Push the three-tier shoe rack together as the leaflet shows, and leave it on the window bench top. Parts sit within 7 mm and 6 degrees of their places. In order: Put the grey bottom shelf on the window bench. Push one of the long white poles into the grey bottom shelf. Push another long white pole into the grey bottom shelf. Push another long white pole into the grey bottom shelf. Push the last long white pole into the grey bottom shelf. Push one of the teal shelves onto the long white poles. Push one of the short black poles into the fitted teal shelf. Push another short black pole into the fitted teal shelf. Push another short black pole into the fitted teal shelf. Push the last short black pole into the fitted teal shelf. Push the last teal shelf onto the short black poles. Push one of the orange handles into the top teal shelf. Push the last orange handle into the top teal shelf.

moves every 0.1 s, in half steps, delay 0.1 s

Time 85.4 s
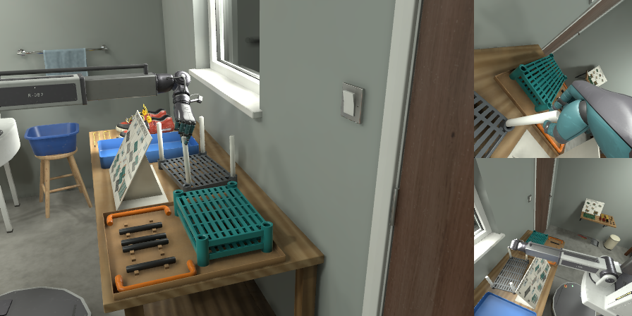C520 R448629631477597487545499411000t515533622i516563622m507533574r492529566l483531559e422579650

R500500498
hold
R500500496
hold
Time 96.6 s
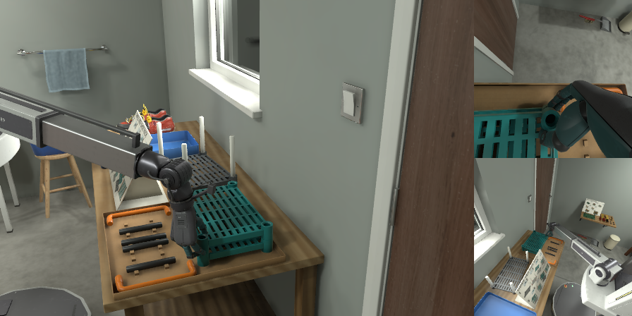C520 R471667515530578555482561423045t516516622i524574623m506577623r491531576l482532569e436607520

Ri500496500
Rr500500497l501500498
hold
R502496502
R502490502502500500500
R502478500
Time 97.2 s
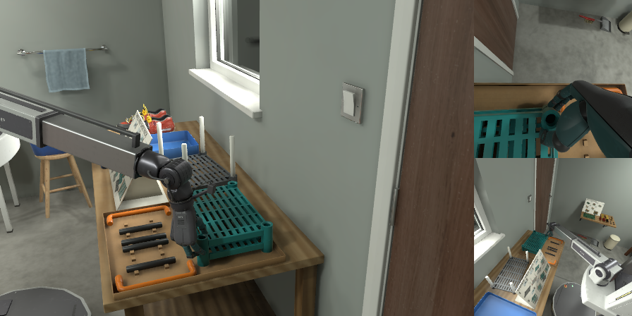C520 R471667515530578555482561423043t516518622i524574623m506577623r491530572l482531565e436607520

R500466500t501508499i499494499m500495499r500500497l501500499
R500460500t501510499i499493499
R500462500t502512498m500494499r500499496l501500498
R500472500t502514497i499493499r500499496l501500498
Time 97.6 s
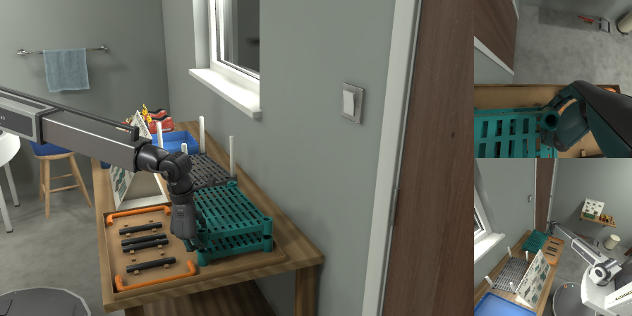C520 R471661515530578555482561423043t515517622i524574623m506576622r492530571l482531564e436601520

R502484500504500498500t503516496i499492499m500494499l501500498
R502492502
Rt504518496i499491499m500492499r500500497l501500498
R500498500504500500500
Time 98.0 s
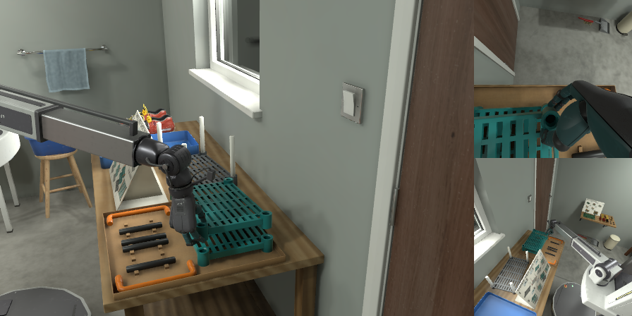C520 R471657515530578555482561423042t514518622i524574623m506576622r492529568l483531561e435598520

Rt504519495i498489498m500491498r500500496l501500498
hold
hold
R500492502
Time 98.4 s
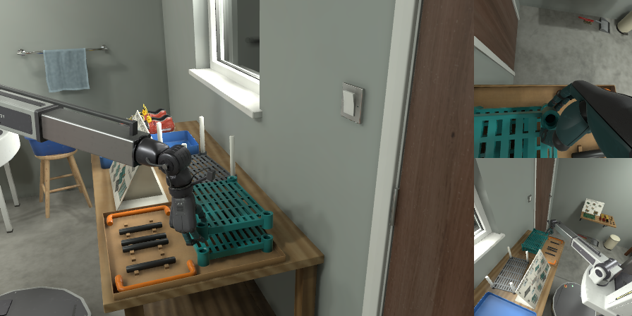C520 R471657515530578555482561423042t515518622i524574623m506576622r492529565l483531558e435598520

R500482504
R500470508504500500500t504519495r500500498l501500499
R500458514506500500500
R500442520
